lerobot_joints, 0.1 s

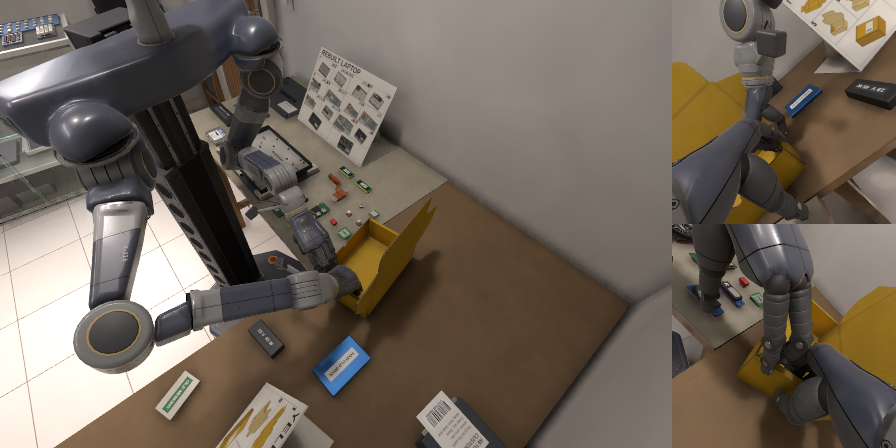R joints 41 74 -111 87 101 -38 -45, 451 -64 39, 1 0 -100, 17 99 1, 4, tips 16 40 122, 22 59 124, 4 60 124, -13 60 122, -28 61 109. L joints 37 -25 -69 118 -21 -57 -5, 357 -37 79, 19 -9 -98, -87 44 -21, 90, tips 15 6 124, 21 -100 126, 5 -99 122, -13 -100 122, -28 -99 105. Torso joints 603. Base. Camera 648 -390 805, -32 53 -78, 87 50 -2
{"right_j1.pos": 40.6, "right_j2.pos": 73.9, "right_j3.pos": -110.7, "right_j4.pos": 86.8, "right_j5.pos": 100.9, "right_j6.pos": -38.4, "right_j7.pos": -45.2, "right_grip.pos": 4, "right_thumb_x.pos": 16.4, "right_thumb_y.pos": 40.2, "right_thumb_z.pos": 121.5, "right_index_x.pos": 21.6, "right_index_y.pos": 58.7, "right_index_z.pos": 124.2, "right_middle_x.pos": 3.5, "right_middle_y.pos": 59.8, "right_middle_z.pos": 124.0, "right_ring_x.pos": -12.8, "right_ring_y.pos": 60.4, "right_ring_z.pos": 121.5, "right_little_x.pos": -27.8, "right_little_y.pos": 60.5, "right_little_z.pos": 109.5, "left_j1.pos": 36.9, "left_j2.pos": -25.2, "left_j3.pos": -68.6, "left_j4.pos": 117.7, "left_j5.pos": -21.1, "left_j6.pos": -57.4, "left_j7.pos": -4.7, "left_grip.pos": 94, "left_thumb_x.pos": 14.5, "left_thumb_y.pos": 5.9, "left_thumb_z.pos": 124.4, "left_index_x.pos": 20.8, "left_index_y.pos": -99.5, "left_index_z.pos": 125.7, "left_middle_x.pos": 4.6, "left_middle_y.pos": -99.3, "left_middle_z.pos": 122.5, "left_ring_x.pos": -12.7, "left_ring_y.pos": -99.5, "left_ring_z.pos": 121.8, "left_little_x.pos": -27.9, "left_little_y.pos": -99.2, "left_little_z.pos": 104.9, "t1.pos": 602.7, "forward.pos": 0.0, "left.pos": 0.0, "turn_left.pos": 0.0}

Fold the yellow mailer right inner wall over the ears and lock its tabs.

{"right_j1.pos": 40.6, "right_j2.pos": 73.7, "right_j3.pos": -111.0, "right_j4.pos": 87.0, "right_j5.pos": 101.0, "right_j6.pos": -38.5, "right_j7.pos": -44.9, "right_grip.pos": 0, "right_thumb_x.pos": 23.1, "right_thumb_y.pos": 61.0, "right_thumb_z.pos": 112.3, "right_index_x.pos": 20.5, "right_index_y.pos": 44.5, "right_index_z.pos": 118.6, "right_middle_x.pos": 3.9, "right_middle_y.pos": 53.8, "right_middle_z.pos": 121.2, "right_ring_x.pos": -12.4, "right_ring_y.pos": 57.8, "right_ring_z.pos": 120.6, "right_little_x.pos": -27.4, "right_little_y.pos": 59.3, "right_little_z.pos": 109.2, "left_j1.pos": 40.6, "left_j2.pos": -23.4, "left_j3.pos": -71.5, "left_j4.pos": 115.1, "left_j5.pos": -20.0, "left_j6.pos": -61.4, "left_j7.pos": -4.0, "left_grip.pos": 94, "left_thumb_x.pos": 14.6, "left_thumb_y.pos": 5.8, "left_thumb_z.pos": 124.4, "left_index_x.pos": 20.8, "left_index_y.pos": -99.5, "left_index_z.pos": 125.8, "left_middle_x.pos": 3.2, "left_middle_y.pos": -98.4, "left_middle_z.pos": 127.7, "left_ring_x.pos": -12.7, "left_ring_y.pos": -99.7, "left_ring_z.pos": 121.8, "left_little_x.pos": -27.7, "left_little_y.pos": -98.8, "left_little_z.pos": 105.0, "t1.pos": 601.3, "forward.pos": 0.1, "left.pos": -0.1, "turn_left.pos": 0.0}
